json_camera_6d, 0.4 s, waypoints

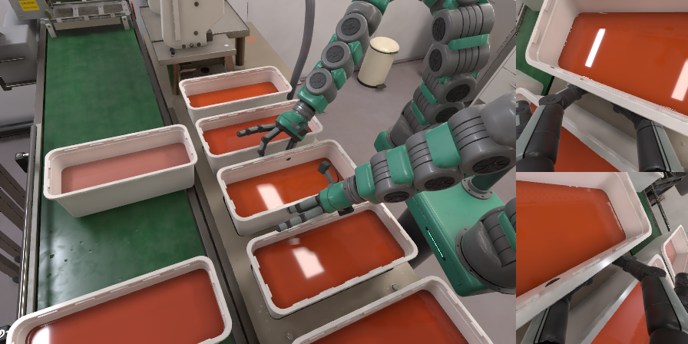R 26 -35 826, -59 79 13, -75 -49 -44, 54, tips 0 -10 145, 12 19 147, -12 104 128. L 101 95 734, -66 36 66, 64 -20 74, 57, tips 0 13 146, 12 -19 148, -12 -103 128. Camera 1558, 7 -64 -77
{"right": {"position": [0.026, -0.035, 0.826], "rotation": [0.281, 0.361, -0.889, -0.753, -0.491, -0.438], "gripper": 0.054, "thumb": [0.000, -0.010, 0.145], "index": [0.012, 0.019, 0.147], "middle": [-0.012, 0.104, 0.128]}, "left": {"position": [0.101, 0.095, 0.734], "rotation": [-0.402, -0.910, 0.099, 0.640, -0.201, 0.741], "gripper": 0.057, "thumb": [0.000, 0.013, 0.146], "index": [0.012, -0.019, 0.148], "middle": [-0.012, -0.103, 0.128]}}

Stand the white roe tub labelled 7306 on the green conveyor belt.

{"right": {"position": [0.025, -0.054, 0.787], "rotation": [0.270, 0.369, -0.889, -0.756, -0.491, -0.433], "gripper": 0.054, "thumb": [0.000, -0.009, 0.145], "index": [0.012, 0.018, 0.147], "middle": [-0.012, 0.104, 0.128]}, "left": {"position": [0.093, 0.064, 0.698], "rotation": [-0.402, -0.910, 0.103, 0.639, -0.198, 0.743], "gripper": 0.057, "thumb": [0.000, 0.015, 0.146], "index": [0.012, -0.015, 0.147], "middle": [-0.012, -0.104, 0.128]}}
